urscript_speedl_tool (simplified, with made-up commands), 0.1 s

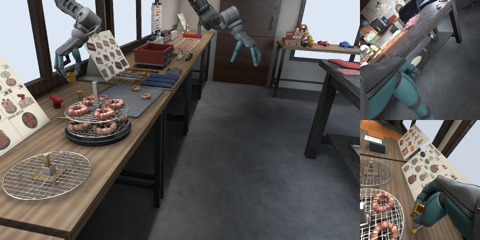R -410 290 1020, 7 99 -9, -78 0 -63, 21, tips 15 28 124, 23 64 125, 6 65 125, -10 43 55. L 320 265 1280, 0 100 0, -86 0 52, 96, tips 15 12 123, 21 -106 124, 4 -106 125, -13 -107 122. Base. Camera 1368, 2 42 91, 100 -5 0

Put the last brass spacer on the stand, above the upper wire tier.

right: speedl(in_tool([0.110, -0.006, -0.033, 0.09, 0.03, -0.69]), a=5)
right: rq_move(239)
right: set_thumb([0.000, 0.000, 0.000])
right: set_index([0.000, 0.000, 0.000])
right: set_middle([0.000, 0.000, 0.000])
right: set_ring([0.000, 0.000, 0.000])
left: speedl(in_tool([0.000, 0.000, 0.000, 0.00, 0.00, 0.00]), a=5)
left: rq_move(0)
left: set_thumb([0.000, 0.000, 0.000])
left: set_index([0.000, 0.000, 0.000])
left: set_middle([0.000, 0.000, 0.000])
left: set_ring([0.000, 0.000, 0.000])
set_base([0.000, 0.000, 0.00])
